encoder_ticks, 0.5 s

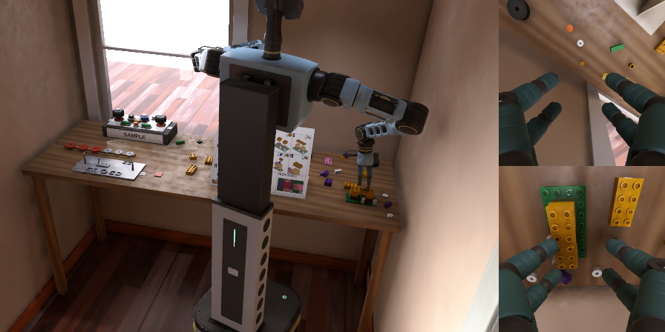R joints 47 76 -91 117 50 -62 38, 329 -344 895, 5 -13 -99, 96 29 1, 47, tips 19 -31 131, 19 32 131, -19 31 131, -19 -31 131. L joints 65 49 -62 110 77 -104 18, 448 199 1124, 0 0 -100, -79 61 0, 47, tips 19 31 131, 19 -32 131, -19 -31 131, -19 31 131. Torso joints 863. Base. Camera -1383 -671 1904, 77 39 -50, 48 -88 5
2581,2912,1016,3380,2617,1338,2477,47,19,-31,131,19,32,131,-19,31,131,-19,-31,131,2788,2607,1347,3300,2929,867,2248,47,19,31,131,19,-32,131,-19,-31,131,-19,31,131,863,0,0,2048

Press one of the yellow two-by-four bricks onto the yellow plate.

2606,2759,1023,3226,2731,1361,2452,47,19,-31,131,19,32,131,-19,31,131,-19,-31,131,2786,2609,1347,3304,2929,868,2250,47,19,31,131,19,-32,131,-19,-31,131,-19,31,131,864,0,0,2048
